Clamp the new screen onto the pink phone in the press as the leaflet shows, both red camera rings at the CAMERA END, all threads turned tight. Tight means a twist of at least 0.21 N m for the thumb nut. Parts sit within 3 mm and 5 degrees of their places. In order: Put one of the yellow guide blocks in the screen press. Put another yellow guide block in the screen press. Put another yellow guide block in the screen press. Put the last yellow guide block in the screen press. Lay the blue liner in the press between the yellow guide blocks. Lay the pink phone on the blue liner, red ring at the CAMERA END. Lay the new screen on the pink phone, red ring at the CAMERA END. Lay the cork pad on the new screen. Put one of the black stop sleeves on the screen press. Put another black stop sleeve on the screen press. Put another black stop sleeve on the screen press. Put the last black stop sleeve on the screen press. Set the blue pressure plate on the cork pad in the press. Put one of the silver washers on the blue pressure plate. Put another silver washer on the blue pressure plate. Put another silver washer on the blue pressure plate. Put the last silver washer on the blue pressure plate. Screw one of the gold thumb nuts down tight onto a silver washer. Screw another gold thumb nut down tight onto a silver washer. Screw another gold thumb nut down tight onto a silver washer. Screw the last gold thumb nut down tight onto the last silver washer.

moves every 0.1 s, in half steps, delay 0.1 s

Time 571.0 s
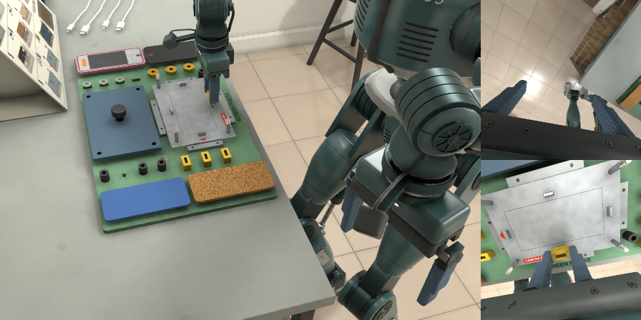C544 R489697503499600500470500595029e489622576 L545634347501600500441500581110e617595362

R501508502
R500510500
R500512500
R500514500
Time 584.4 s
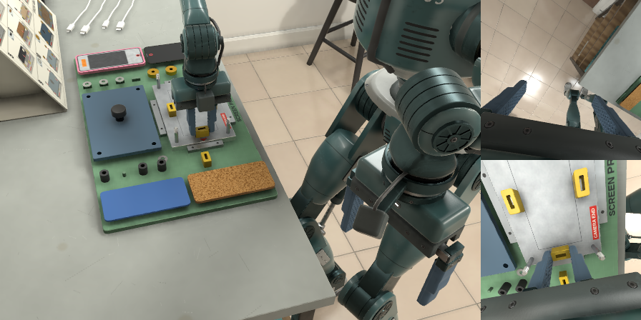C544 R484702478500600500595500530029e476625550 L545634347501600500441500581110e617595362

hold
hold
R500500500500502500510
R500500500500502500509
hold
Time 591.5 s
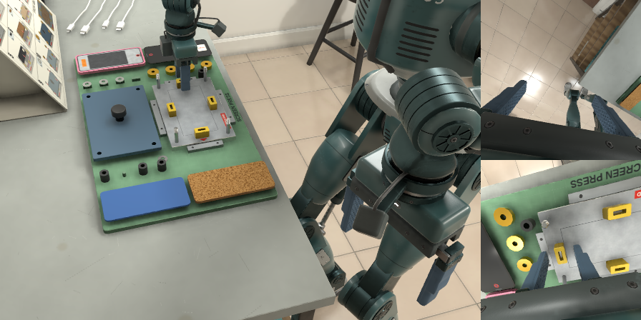C544 R471702521499600500530500405052e500623587 L545634347501600500441500581110e617594362

R500500500500500500533
hold
hold
hold
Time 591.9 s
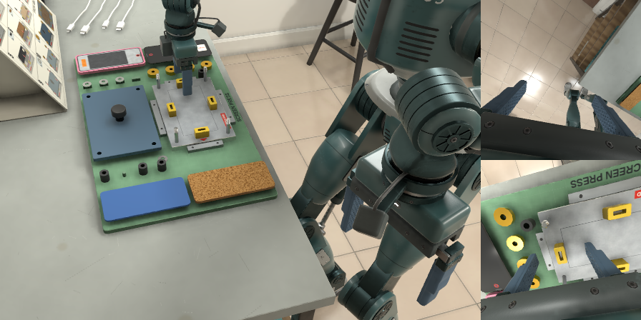C544 R471702521499600500530500405083e500623587 L545634347501600500441500581110e617594362

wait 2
R500498500
R500486500
R500470494
R491462460
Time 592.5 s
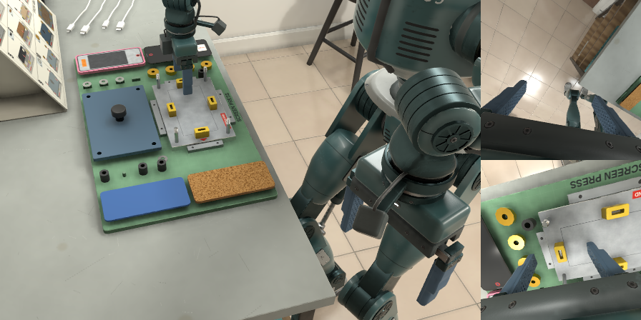C544 R471700521499600500530500405085e500623587 L545634347501600500441500581110e617595362

R484466422
R477478395e422496418
R478492385e421496401
R477498381e427492395
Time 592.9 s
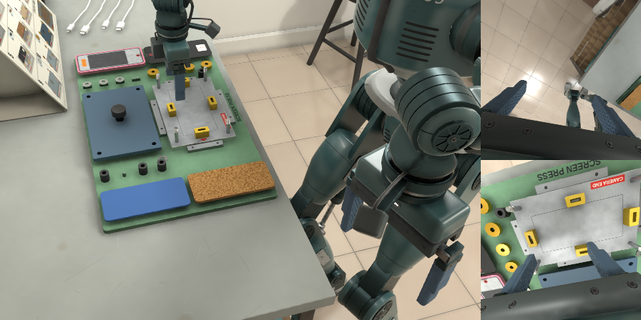C544 R468694504499600500530500405085e491622578 L545634347501600500441500581110e617594361

R477500381e439498388
R475498382
R475500380
R477500382
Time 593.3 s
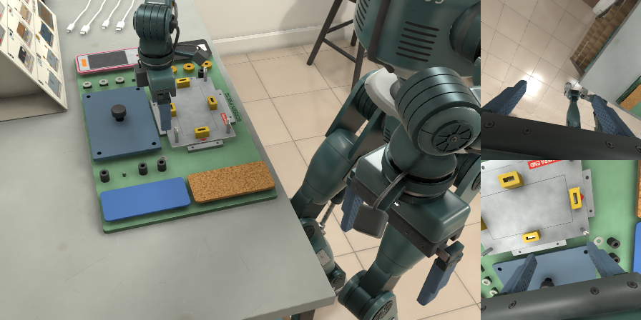C544 R463694479500600500530500405085e477622554 L545634347501600500441500581110e617594362

R477500381
R475500380
R475500382
R475502382
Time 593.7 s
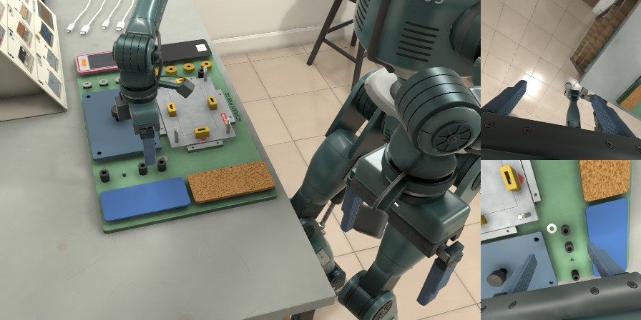C544 R457694451500600500530500404085e473624523 L545634347501600500441500581110e617594361

R476506384
R481516409
R485524439
R490518470497500503500
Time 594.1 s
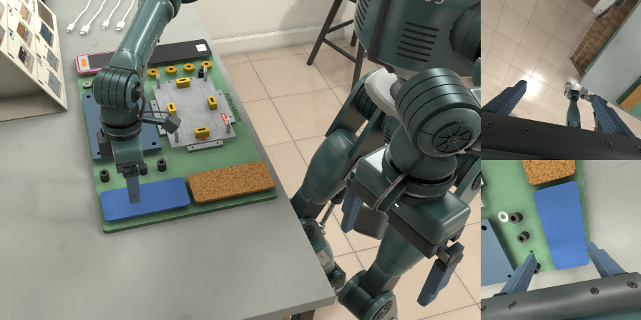C544 R454696433501600500530500404085e476627505 L545634347501600500441500581110e617594361

hold
R498502501
R498502501500500500500
hold
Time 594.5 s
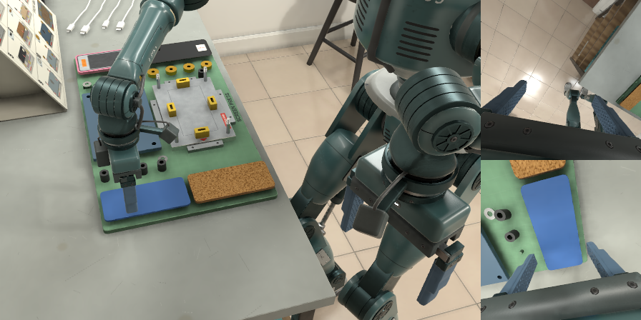C544 R453698430499600499530499404085e478628500 L545634347501600500441500581110e617594361

R500500500
R500502500
R499520502
R501538502501500498500
R501538502
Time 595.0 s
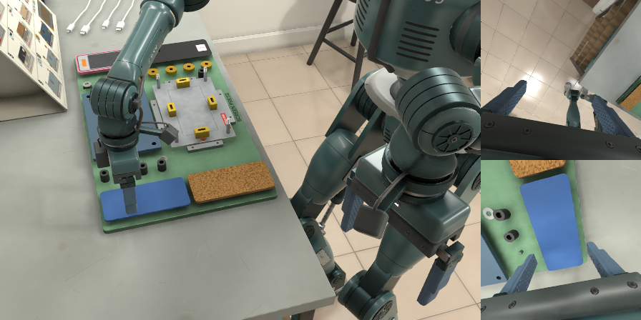C544 R453700430500600499530499404085e478629500 L545634347501600500441500581110e617594361

R500524500
R500512500
hold
hold
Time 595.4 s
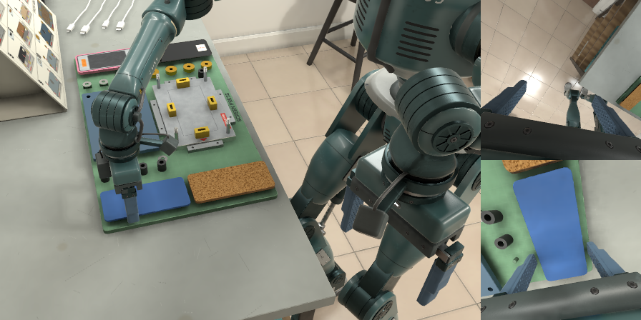C544 R453705431501600499530499404085e479632499 L545634347501600500441500581110e617594361

hold
R500500500500500500460
R500500500500500500460
R500500500500500500460
R500500500500500500460
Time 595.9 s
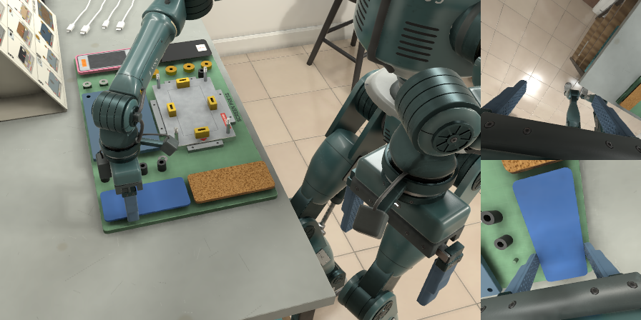C544 R453705431501600499530499404075e479632499 L545634347501600500441500581110e617594361

R500500500500500500490
R500500500500500500490
R500500500500500500490
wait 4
R500452500
R503408505500496500500
R512410531500478500500
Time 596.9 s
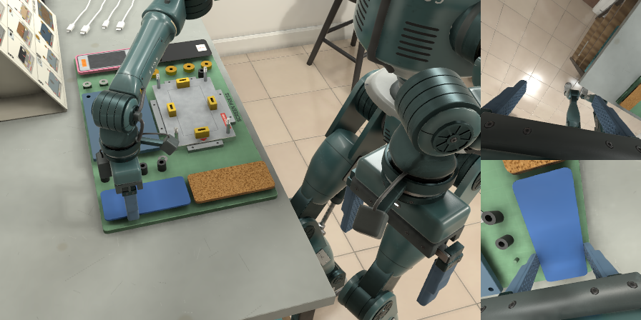C544 R453699431500600499530499405074e477628501 L545634347501600500441500581110e617594361

R526448560502456501500e476458572
R533476579500444500500
R539490587501442498500
R540500589501442498500
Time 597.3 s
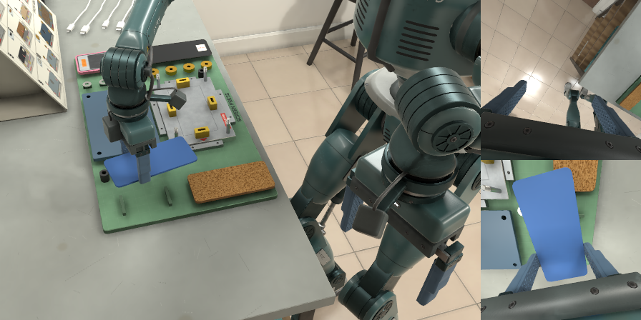C544 R457689441499600499554500416074e474622514 L545634347501600500441500581110e617594361

R538500589501444498500
R538500589502442499500
R538500589502442499500
R540502589500442500500
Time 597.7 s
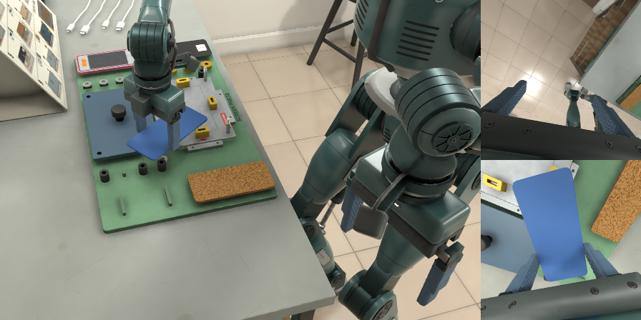C544 R465688459499600499583500444074e473621533 L545634347501600500441500581110e617594361

R538502589501444498500
R538502589501442498500
R539504587501442498500
R538514582500444500500
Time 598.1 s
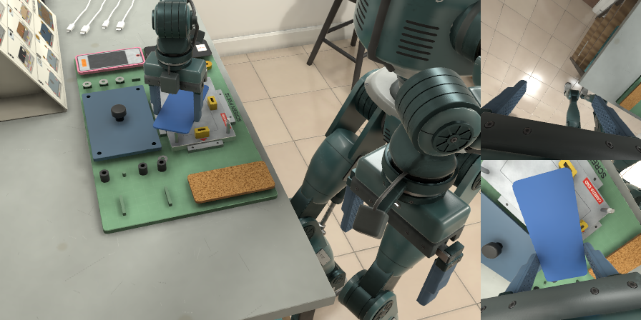C544 R475689480500600499599500489074e478621557 L545634347501600500441500581110e617594361

R532526574502446501500
R520540546502454501500
R507544517500466500500
R502530501500482500500
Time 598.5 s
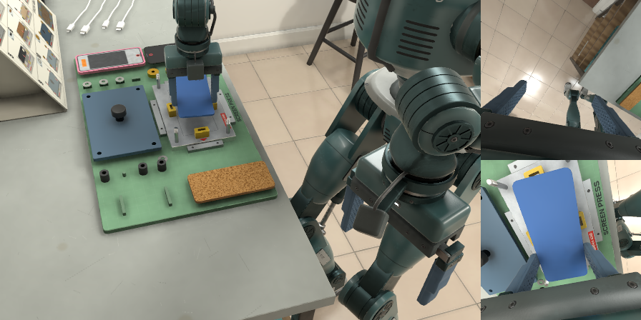C544 R480694492499600499598501521074e483622566 L545634347501600500441500581110e617594361

R500510500500494500500
hold
hold
R498500499494500505500
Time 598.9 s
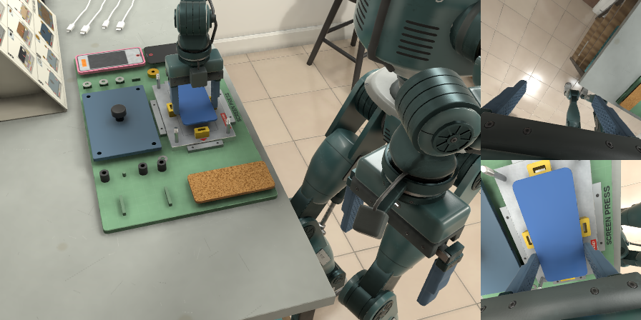C544 R480698493499600499595501530074e483624566 L545634347501600500441500581110e617594361

R499504498489500509500
R500508500491500508500
R500510500
R499508502
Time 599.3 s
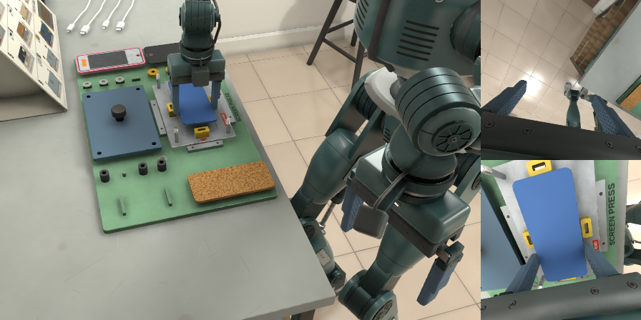C544 R480699493494600494595507530074e484624568 L545634347501600500441500581110e617594361

R501504502
R501502502502500499500
R501504502506500495500
R500508500509500492500
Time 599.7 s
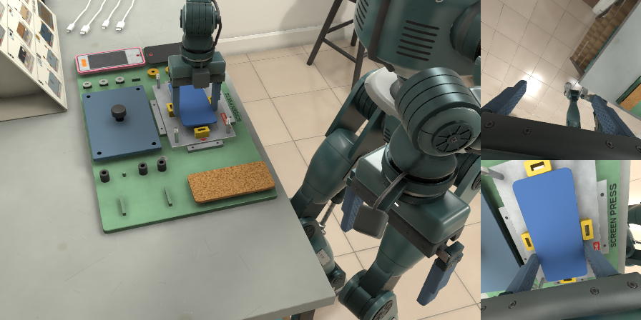C544 R480700493495600495595506530074e484624567 L545634347501600500441500581110e617594361

R499510498509500492500
R499516498506500495500e490500485
R500520500e493498488
R500514500
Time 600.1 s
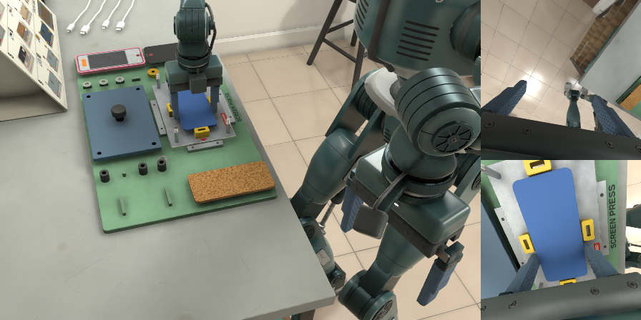C544 R480703493500600500595500530074e482625564 L545634347501600500441500581110e617595361

R500506500
hold
hold
hold
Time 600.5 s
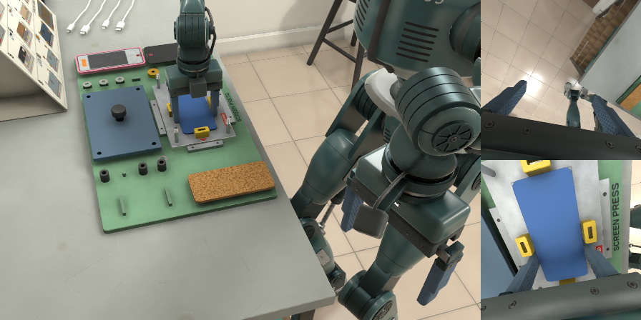C544 R480704493500600500595500530074e482625564 L545634347501600500441500581110e617594362

R500500500500500500512
hold
hold
hold
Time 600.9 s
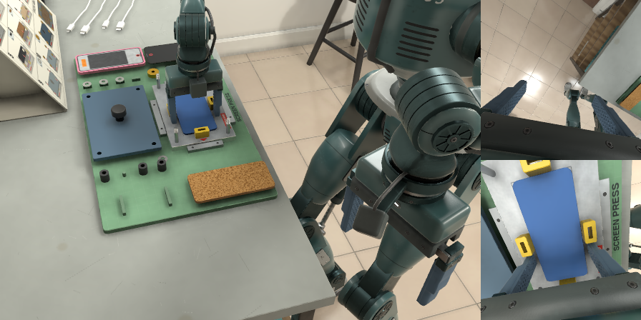C544 R480704493500600500596500530086e482625564 L545634347501600500441500581110e617594362

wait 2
R500476500
R500434500
R483416514500512500500
R454436536500534500500
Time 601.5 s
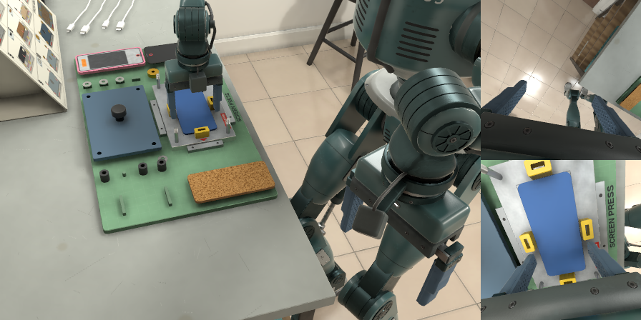C544 R480698493500600500595500530086e482623565 L545634347501600500441500581110e617594362

R429464556500552500500
R418486565500556500500
R415496569502558501500
R415500569502556501500
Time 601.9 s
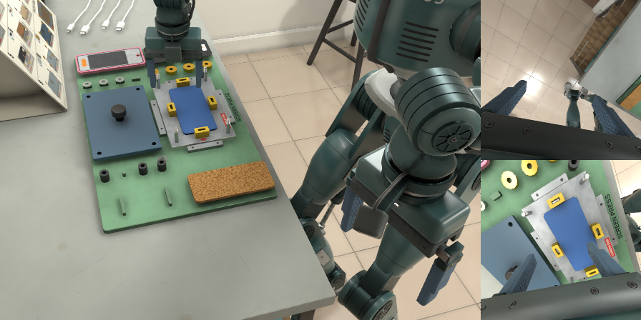C544 R467689503500600500600500498086e488621574 L545634347501600500441500581110e617595361

R413502568502556501500
R413502568500556500500
R413500568499556502500
R415500569501556502500
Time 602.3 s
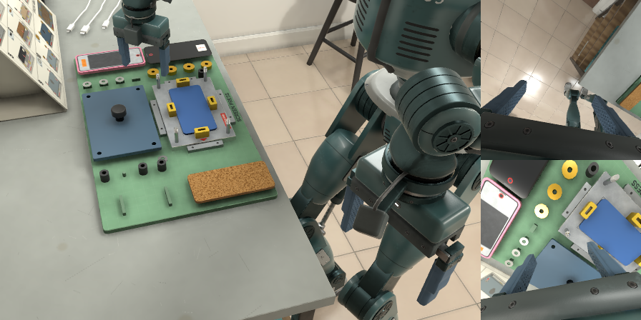C544 R449689517500600500591500458086e491622578 L545634347501600500441500581110e617594361

R415500569501556502500
R412500570502556501500e486494483 Le502500501
R413504568502556501500e480494475
R414512566501556502500e476500468
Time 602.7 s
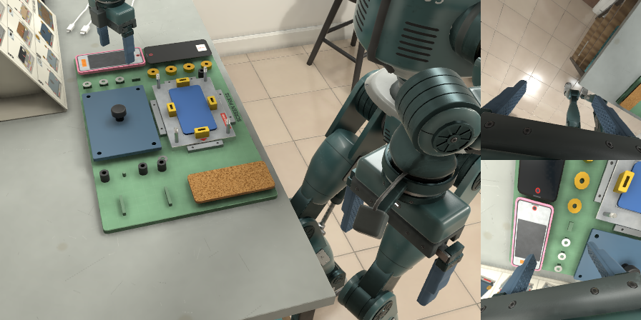C544 R429689534500600501562500422086e489621575 L545634347501600500441500581110e617594362

R434530553501552502500
R464546531501542502500
R489544509501526502500
R498524499501512502500
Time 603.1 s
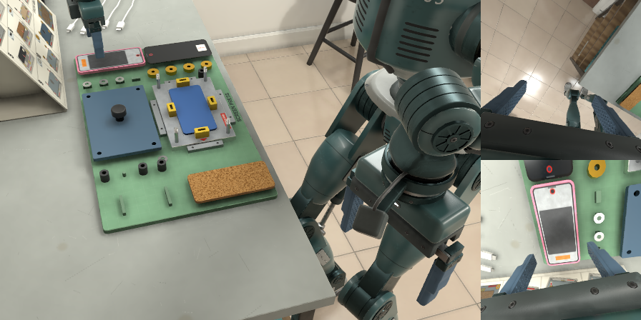C544 R418694543500600501535501406086e486623571 L545634347501600500441500581110e617595362

hold
hold
hold
R502520499498500499500
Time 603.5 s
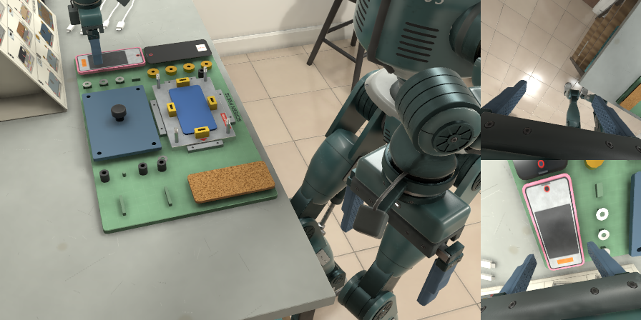C544 R418697543499600501529502404086e485623570 L545634347501600500441500581110e617595362

R502538499
R502540499499500498500
R501528498
R501514498
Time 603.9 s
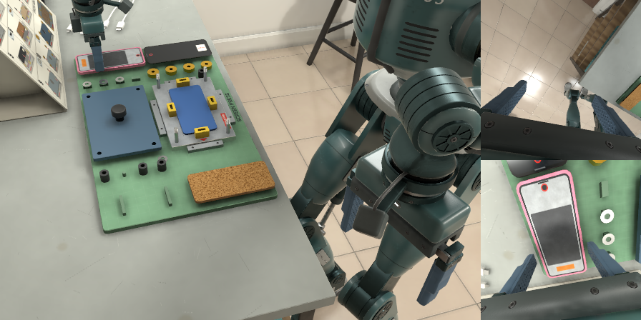C544 R418704543500600500529500404086e484626569 L545634347501600500441500581110e617595362

hold
R500500500
hold
R500500500500500500460
R500500500500500500460
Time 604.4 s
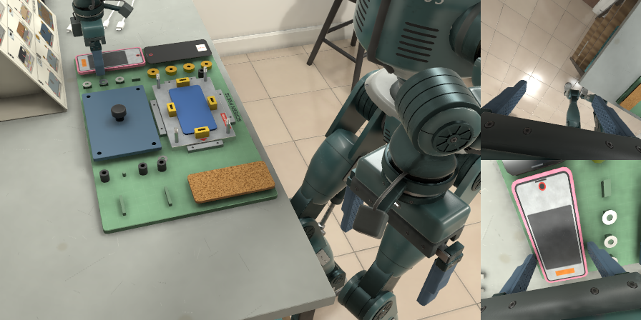C544 R418705543500600500529500404086e484626568 L545634347501600500441500581110e617595362

R500500500500500500460
R500500500500500500460
R500500500500500500490
R500500500500500500490
R500500500500500500490
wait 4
R500452500
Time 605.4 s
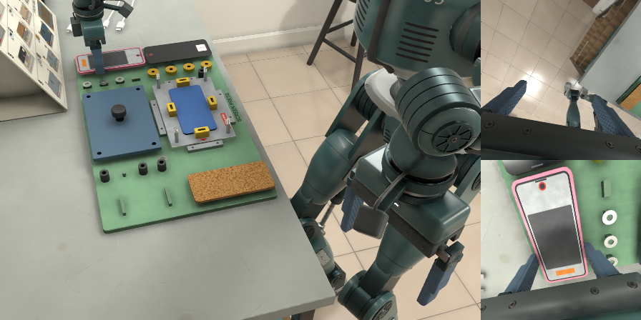C544 R418705543500600500529500404075e484626568 L545634347501600500441500581110e617595362

R505408497500502500500
R528410483500522500500
R556446467500544500500
R574476455500556500500
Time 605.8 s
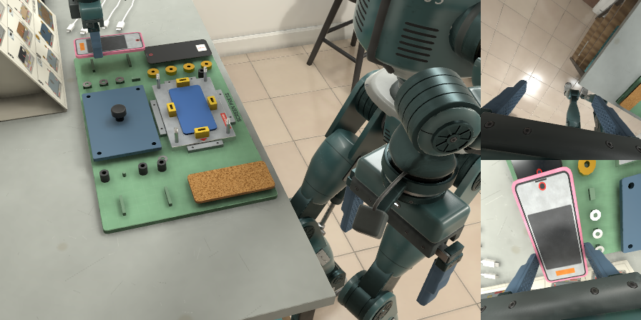C544 R420691542500600500524500403075e487622573 L545634347501600500441500581110e617595362

R582490449501558498500
R582498447499558498500
R582500447499558498500
R584500450499558498500
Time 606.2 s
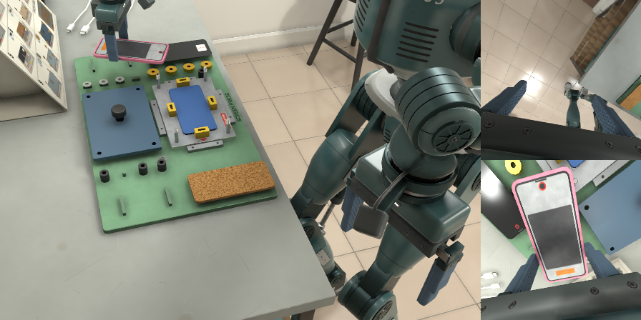C544 R438688530499600500478500403075e494622581 L545634347501600500441500581110e617595362

R584500450501558498500
R584500450501558498500
R584500448501558498500
R584500450498558499500
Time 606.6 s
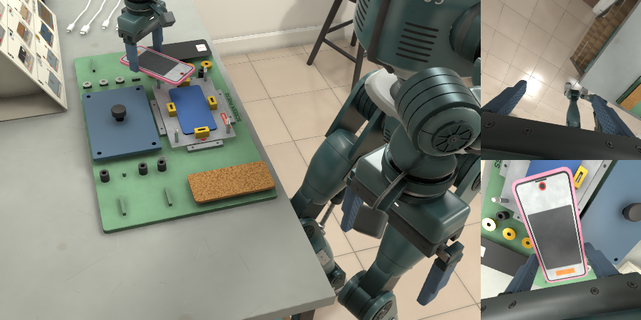C544 R453688521499600500444500417075e495622582 L545634347501600500441500581110e617595362

R582504449498556499500e490496493
R579514453501556498500e484498485
R569526456501556498500e478502477
R543540473501548498500e482506482
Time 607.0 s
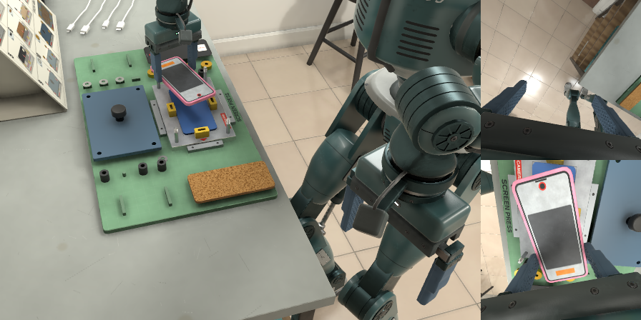C544 R472690509499600501413500451075e492622579 L545634347501600500441500581110e617594361

R517542491498536499500e491504489
R502530501498520499500
hold
hold
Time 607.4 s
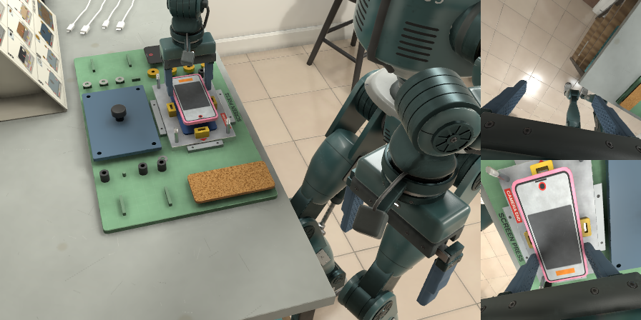C544 R476697507499600500404499471075e491622578 L545634347501600500441500581110e617594362

hold
R500498500508500494500
R501500502514500488500
R499506502511500491500
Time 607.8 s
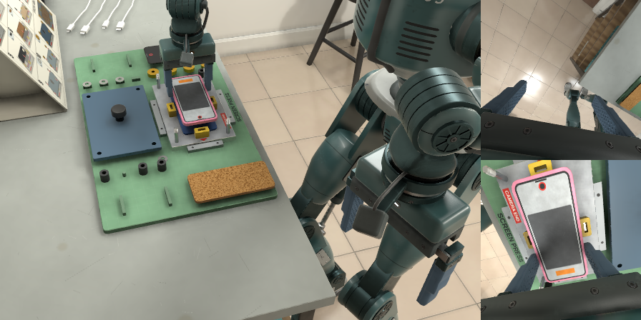C544 R476697507501600502404502471075e490623577 L545634347501600500441500581110e617594362

R499510502
R499508498
R498504493
R497504495495500503500
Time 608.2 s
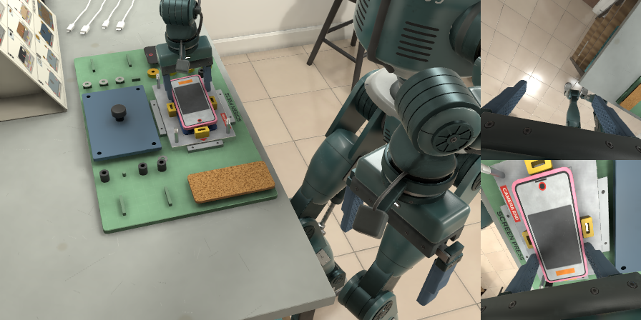C544 R476699507505600507404507471075e488623573 L545634347501600500441500581110e617594362

R501506498492500506500
R501508502489500507500
R501508502489500507500
R499512502
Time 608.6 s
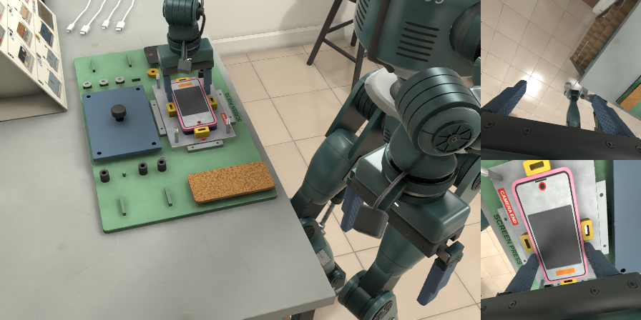C544 R476700507502600503404502471075e489623576 L545634347501600500441500581110e617594362

R502514501
R500510500
R500504500
hold
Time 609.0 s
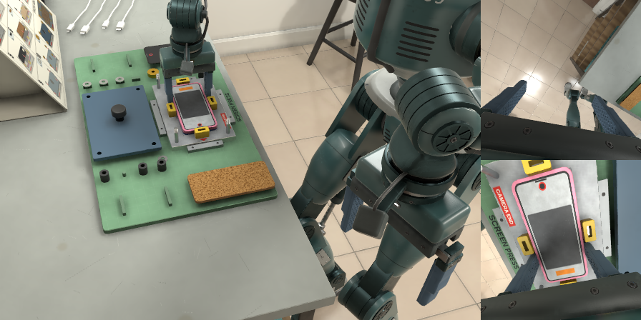C544 R476703507500600500404500471075e490624577 L545634347501600500441500581110e617594362

hold
R502500501500500500511
hold
R500500500
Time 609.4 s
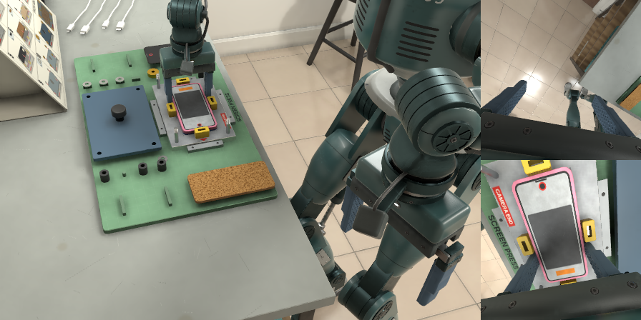C544 R476703507499600500404499471082e490624577 L545634347501600500441500581110e617594362

hold
hold
hold
R500478500
R500440500
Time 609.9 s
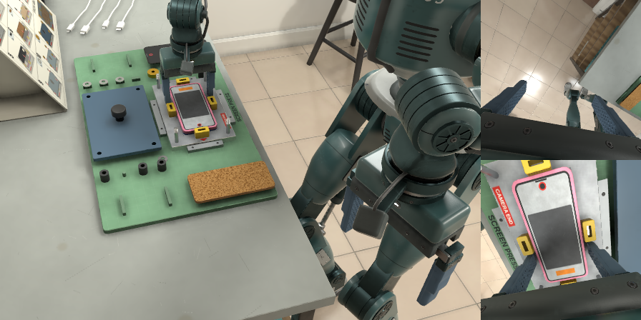C544 R476703507499600500404499471086e490624577 L545634347501600500441500581110e617594362

R494426515500486500500
R484442541500460500500
R477466564500440500500
R473486576500434500500
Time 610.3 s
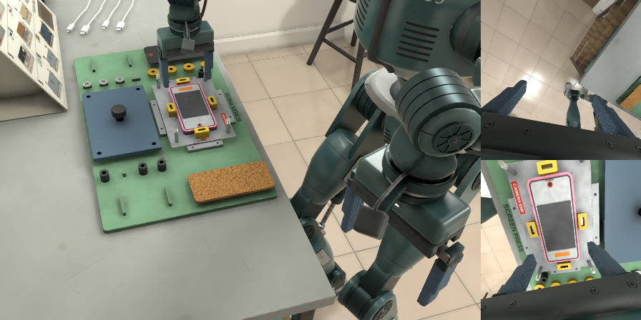C544 R474691511499600500409499459086e495622582 L545634347501600500441500581110e617594361

R470496581500434500500
R470500581500434500500
R470500581502432501500e549506531
R470500581502432501500e546508526
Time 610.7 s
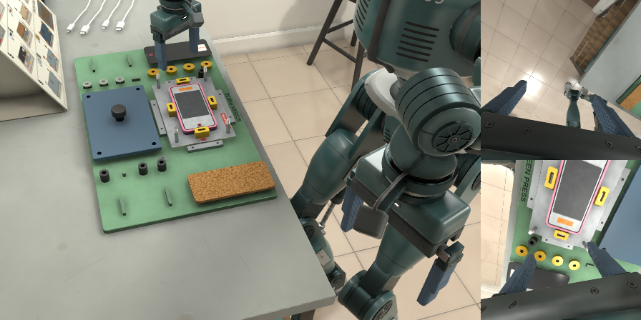C544 R468689527500600499438499422086e506622591 L545634347501600500441500581110e617594362

R470500581500434500500e543508525
R470502579499434502500
R471512577501432502500
R473524571501432502500
